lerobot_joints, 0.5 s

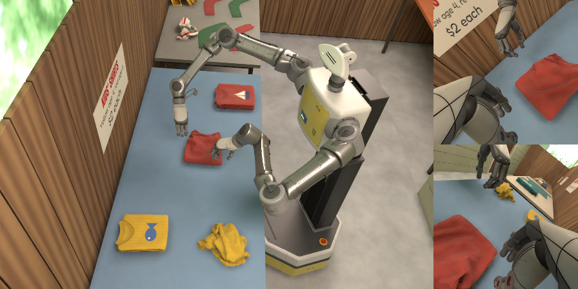R joints 88 64 -125 79 -9 42 77, 650 -292 140, -1 0 -100, 17 98 0, 34, tips 14 25 134, 25 75 135, 6 75 135, -11 76 131. L joints 68 34 -83 128 32 -80 82, 511 -60 160, 0 0 -100, -87 50 0, 34, tips 14 -25 134, 24 -76 135, 6 -76 135, -12 -76 132. Torso joints 743. Base. Camera 946 1076 1590, -22 -63 -74, -96 29 4
{"right_j1.pos": 88.1, "right_j2.pos": 64.3, "right_j3.pos": -125.1, "right_j4.pos": 78.5, "right_j5.pos": -9.5, "right_j6.pos": 42.4, "right_j7.pos": 77.4, "right_grip.pos": 33, "right_thumb_x.pos": 14.4, "right_thumb_y.pos": 25.2, "right_thumb_z.pos": 133.8, "right_index_x.pos": 24.6, "right_index_y.pos": 75.4, "right_index_z.pos": 135.0, "right_middle_x.pos": 6.1, "right_middle_y.pos": 75.5, "right_middle_z.pos": 135.0, "right_ring_x.pos": -11.4, "right_ring_y.pos": 75.9, "right_ring_z.pos": 131.1, "left_j1.pos": 68.2, "left_j2.pos": 33.7, "left_j3.pos": -82.7, "left_j4.pos": 127.5, "left_j5.pos": 31.6, "left_j6.pos": -79.6, "left_j7.pos": 81.8, "left_grip.pos": 33, "left_thumb_x.pos": 14.4, "left_thumb_y.pos": -25.4, "left_thumb_z.pos": 134.1, "left_index_x.pos": 24.5, "left_index_y.pos": -75.9, "left_index_z.pos": 135.5, "left_middle_x.pos": 6.3, "left_middle_y.pos": -76.2, "left_middle_z.pos": 135.3, "left_ring_x.pos": -11.6, "left_ring_y.pos": -76.4, "left_ring_z.pos": 131.6, "t1.pos": 742.6, "forward.pos": 0.0, "left.pos": 0.0, "turn_left.pos": 0.0}

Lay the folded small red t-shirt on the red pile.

{"right_j1.pos": 88.6, "right_j2.pos": 62.8, "right_j3.pos": -125.5, "right_j4.pos": 79.2, "right_j5.pos": -9.9, "right_j6.pos": 39.9, "right_j7.pos": 79.3, "right_grip.pos": 34, "right_thumb_x.pos": 14.1, "right_thumb_y.pos": 25.4, "right_thumb_z.pos": 133.8, "right_index_x.pos": 24.6, "right_index_y.pos": 76.2, "right_index_z.pos": 135.1, "right_middle_x.pos": 6.1, "right_middle_y.pos": 76.5, "right_middle_z.pos": 135.0, "right_ring_x.pos": -11.4, "right_ring_y.pos": 76.9, "right_ring_z.pos": 131.1, "left_j1.pos": 68.9, "left_j2.pos": 34.5, "left_j3.pos": -84.5, "left_j4.pos": 125.3, "left_j5.pos": 32.2, "left_j6.pos": -70.4, "left_j7.pos": 73.1, "left_grip.pos": 34, "left_thumb_x.pos": 14.3, "left_thumb_y.pos": -24.8, "left_thumb_z.pos": 134.2, "left_index_x.pos": 24.5, "left_index_y.pos": -75.9, "left_index_z.pos": 135.5, "left_middle_x.pos": 6.3, "left_middle_y.pos": -76.7, "left_middle_z.pos": 135.2, "left_ring_x.pos": -11.6, "left_ring_y.pos": -76.5, "left_ring_z.pos": 131.6, "t1.pos": 743.4, "forward.pos": 0.0, "left.pos": 0.0, "turn_left.pos": 0.0}
